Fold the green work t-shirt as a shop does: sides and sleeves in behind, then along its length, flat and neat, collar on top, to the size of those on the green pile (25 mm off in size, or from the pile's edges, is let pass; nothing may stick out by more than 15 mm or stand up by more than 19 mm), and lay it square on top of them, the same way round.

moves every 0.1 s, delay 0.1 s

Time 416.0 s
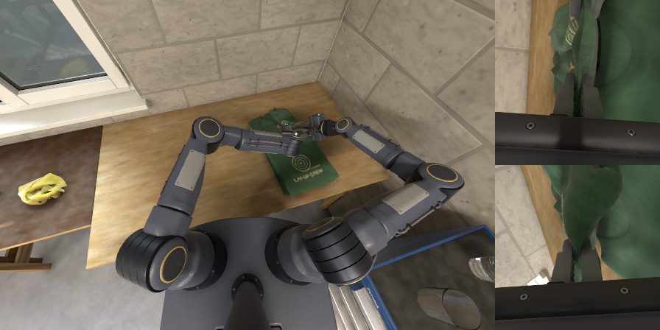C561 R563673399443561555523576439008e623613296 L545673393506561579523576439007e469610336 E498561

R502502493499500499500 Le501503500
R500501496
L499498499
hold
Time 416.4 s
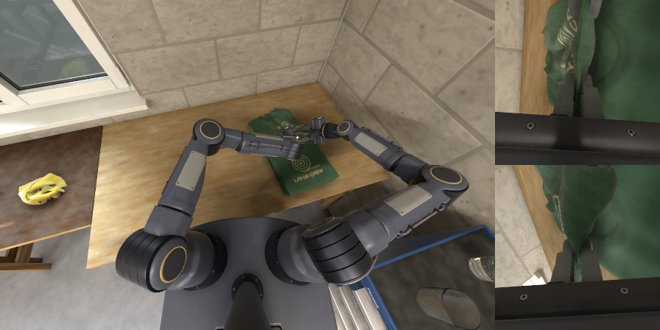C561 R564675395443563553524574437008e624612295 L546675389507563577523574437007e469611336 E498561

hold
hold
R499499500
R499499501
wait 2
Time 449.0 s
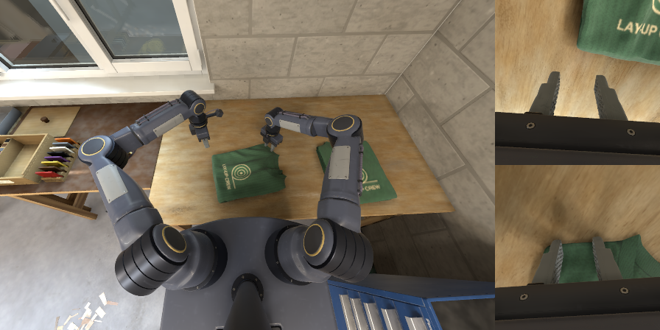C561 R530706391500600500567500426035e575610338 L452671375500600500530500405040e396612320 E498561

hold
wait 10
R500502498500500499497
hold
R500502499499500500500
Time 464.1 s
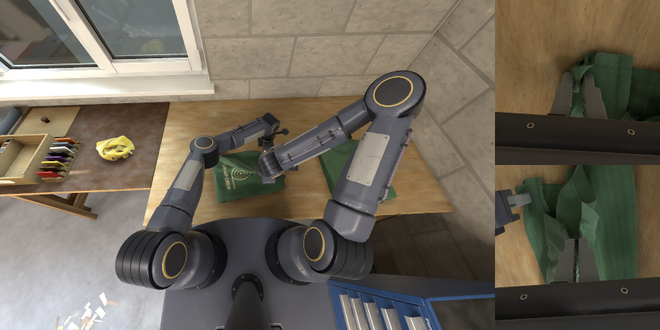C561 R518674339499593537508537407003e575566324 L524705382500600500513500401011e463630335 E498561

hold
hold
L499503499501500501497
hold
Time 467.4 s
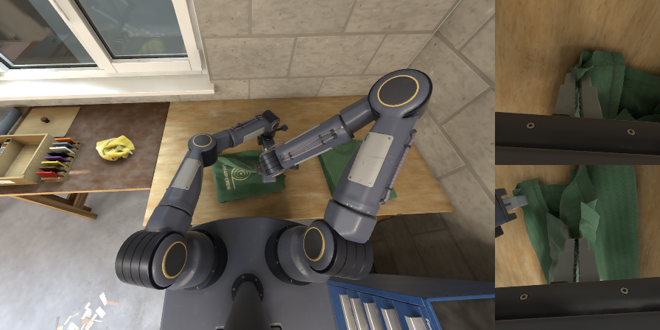C561 R518672339499593537508537407003e576564322 L523702383500600501524501403004e462628335 E498561

R502493501 L495487501501490500500e495496502
R502493502 L494486501501490500500e494497502
R502492503 L493485502502490500500
R502492503501500500500 L493484502502489499500
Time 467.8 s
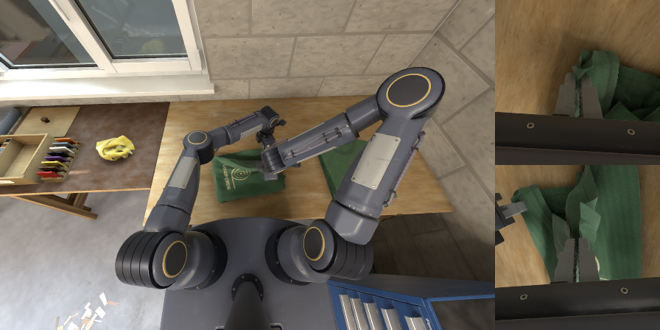C561 R520669340499593538507537408003e577562320 L521695384499600503540503408004e459626336 E498561

R502491503 L492484501501488499500
R503491503 L492483501502488500500
R503490504 L491483501502488500500
R503490504501500500500 L490482501502488499500
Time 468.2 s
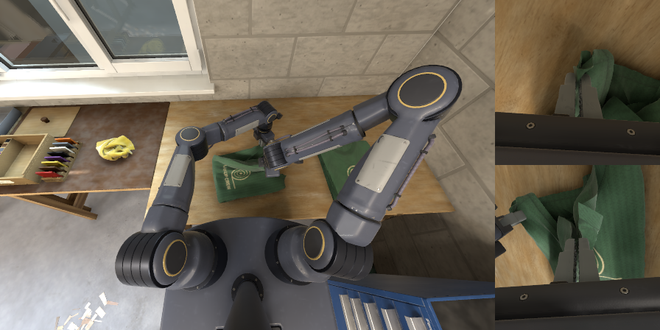C561 R521665342499592538508538408003e579558316 L518689385499600505556505417004e455622337 E498561

R504489505 L490481500502487499500e487493501
R504489505501500500500 L489480500502487499500e488495501
R505488506 L486479500503486499500
R506487506501500500500 L483477501504486499500
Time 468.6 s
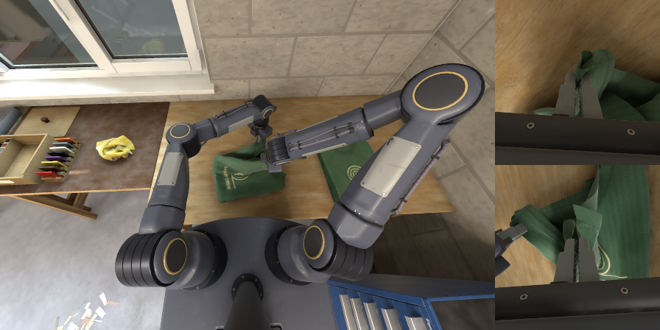C561 R523661344499592539508539408003e581555312 L514681386499600508569506428004e449618338 E498561

R506485507502501500500 L480476500504485499500
R506484508 L479475500504485498500
R507484509502500501500 L477475500504485498500
R509484510503500501500 L475475499504485498500e475490496
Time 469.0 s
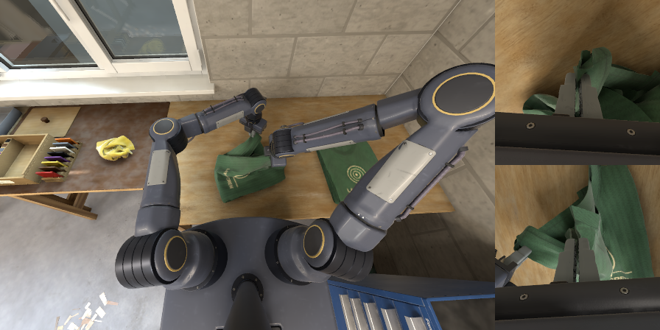C561 R526654348499591541507541409003e583551306 L504670386499599515585508448004e439612338 E498561

R509483510503501500500 L474474499505484497500e474492495
R509482511503501500500 L473473500505484497500
R509481511503500500500 L472473500505484497500
R511481512503500500500 L473473500505483497500
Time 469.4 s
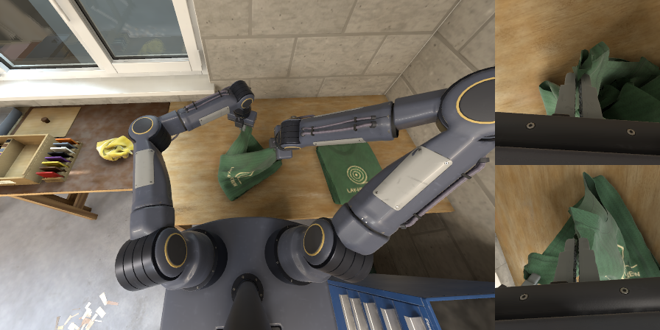C561 R530647353498589545506545411003e586548299 L493659387499598522595508470004e427608336 E498561

R510481512503501501500 L473474500505484496500e477489491
R510481513503501501500 L473474501506484496500e477491490
R511480514503500500500 L472474501506484495500e477490489
R512479515504500500500 L472473502507483495500e477490488
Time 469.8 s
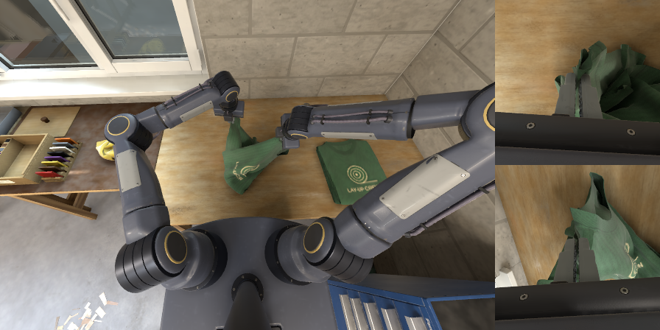C561 R535639359498587548505548413003e587544292 L481647387498595530600503495004e416602331 E498561

R512479516504501500500 L470473502507483495500
R512479517505501500500 L470473503507484494500
R513479518505501501500 L469474504507484494500
R513478518505500501500 L469474504507484493500e480492485
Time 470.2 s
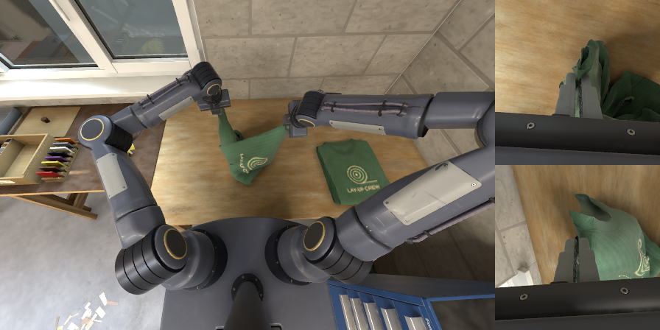C561 R540631366498585553505553415003e588542286 L470637389498593538598495517004e406597325 E498561

R513478518505500500500 L471474504507484493500e481495485
R513478518505501500500 L472474504508485493500e483496486
R513478519505501501500 L473474504508485493500
R512479519505500501500 L474475505507486493500
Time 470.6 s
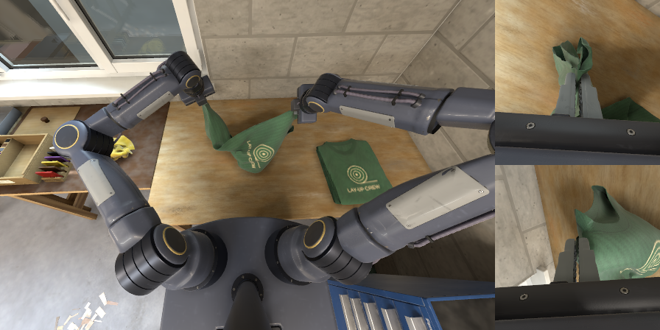C561 R546622375498581559504559419003e589541283 L457626391498588547590482539004e397594318 E498561

R512479520505500500500 L475475506507486492500
R512479520505500500500 L476475507508487492500
R512479521506500500500e506505504 L475475508508487492500e489499489
R512479521506500500500 L475475509508488491500
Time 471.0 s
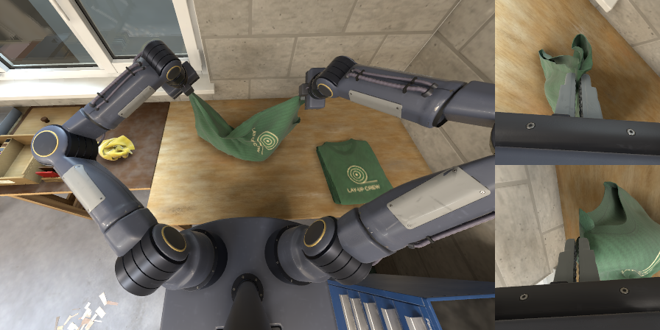C561 R552612385497576565503565424003e590542282 L444614394497582557576465555004e391590312 E498561

R512479521506500500500 L477476510507488491500
R511479522506500501500 L478476510508488491500
R511480522506500501500 L479476510508489491500
R511480522506500500500 L480477510508490491500e496501496
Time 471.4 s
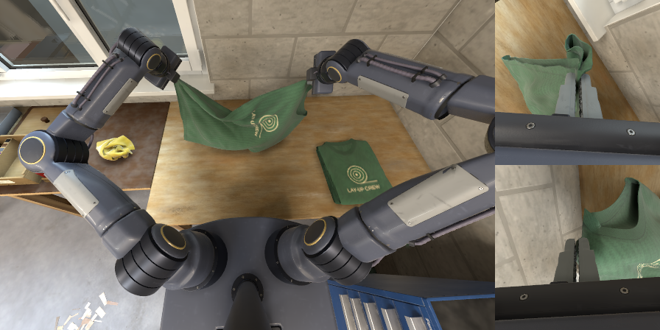C561 R557603395497570571503571430003e592544284 L434604399497575566559448562004e387590308 E498561

R510480520505500500500 L481478510507491492500e498501498
R509480520505500500500 L483479511507491492500e499501499
R508481519506500500500 L485480511507492492500
R507482517505500500500 L487481510507493492500
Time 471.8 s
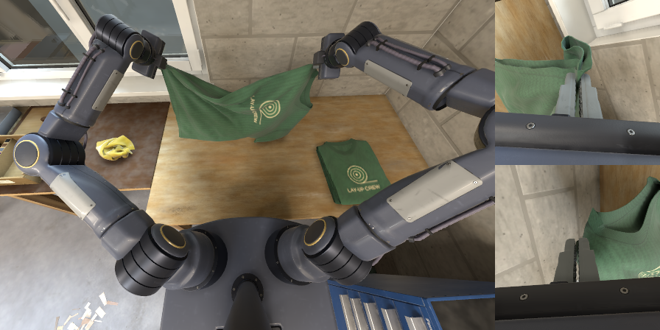C561 R560596403497566575503575434003e594546288 L427596404497570572545437563004e386589306 E498561

R507483516505500500500 L488482509506493493500
R507483516505500500500 L489482510506493493500
R507484516505500500500 L490482510506494493500
R505484515504500501500 L491483509506494493500
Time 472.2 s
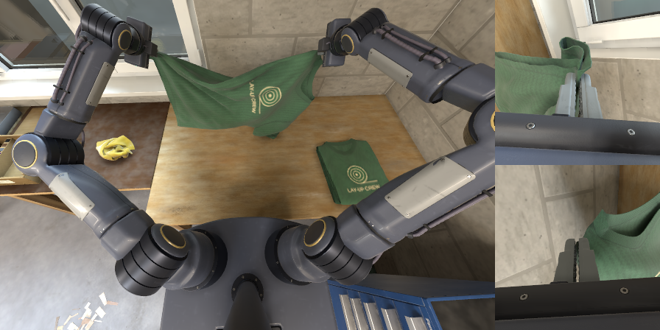C561 R564588412497560580503580441003e594548291 L421587409496563578528426561004e386589306 E498561

R505484514504500501500 L490484509506494493500e503502505
R505485514504501500500 L491485510506495494500e504504507
R504486513504500500500 L492485510505496494500
R504486513504500500500 L492486509505496494500
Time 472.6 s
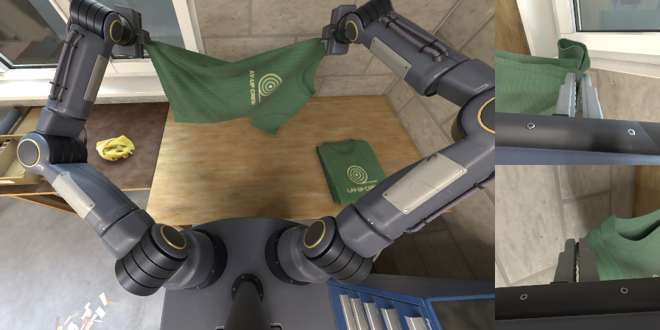C561 R566581419497555583503583445003e594551295 L417580414496556582516419556004e387589307 E498561

R504486512504500500500 L494486508505496495500
R504487511504500500500 L495487508505496495500
R503487511504500500500 L495488509505497495500
R502488510503500500500 L495489509504497495500
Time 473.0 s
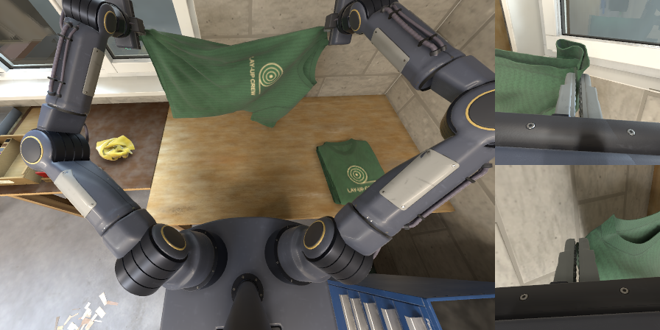C561 R567576425496550586503586450003e594553299 L414575419496551586506414551004e389588309 E498561

R502488509503500500500 L496489508504497495500
R502489508503500500500 L497489507504498496500
R502493505 L498493504
L500497500501499499500
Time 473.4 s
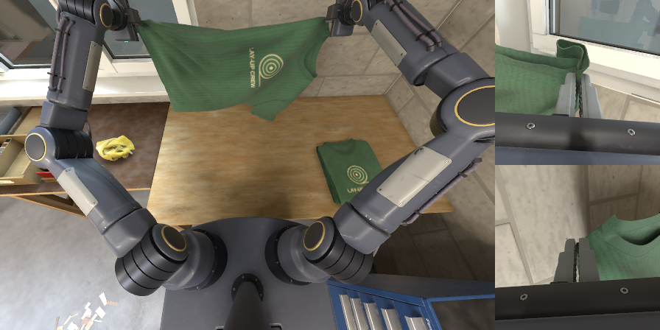C561 R568572429496548588503588453003e593555303 L413571422496547588499412547004e390588310 E498561

hold
L500499498
hold
hold
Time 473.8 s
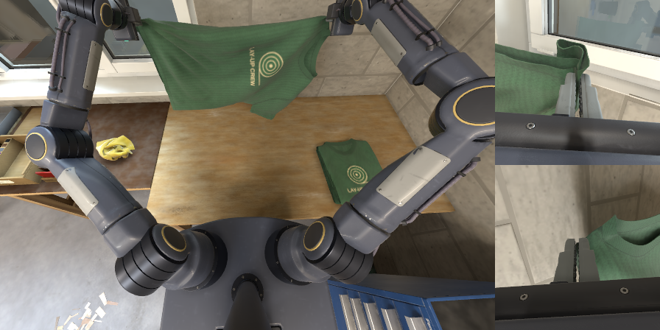C561 R568571430496547588503588453003e593555303 L413571423496547588498412547004e391588311 E498561

hold
R501498498
hold
hold
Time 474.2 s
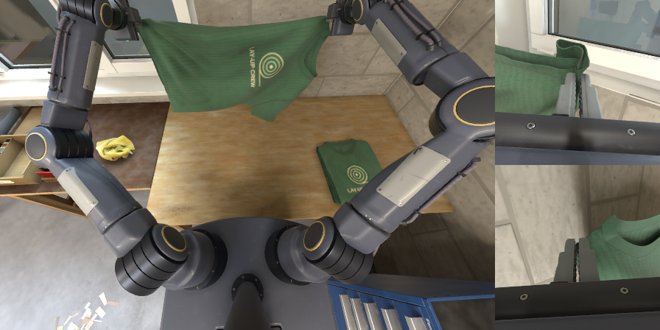C561 R568571430496547588503588453003e593555303 L413571423496547588498412547004e391588311 E498561

hold
hold
hold
hold
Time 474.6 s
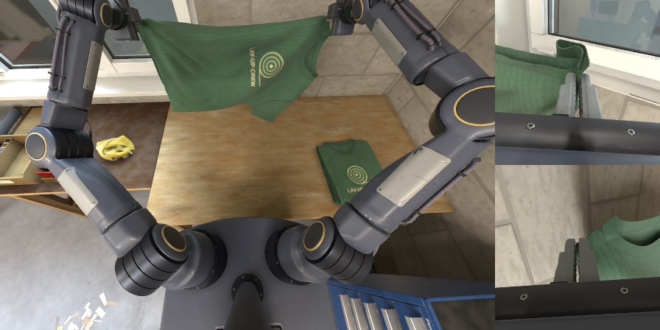C561 R568571430496547588503588453003e593555303 L413571423496547588498412547004e391588311 E498561

hold
hold
hold
hold
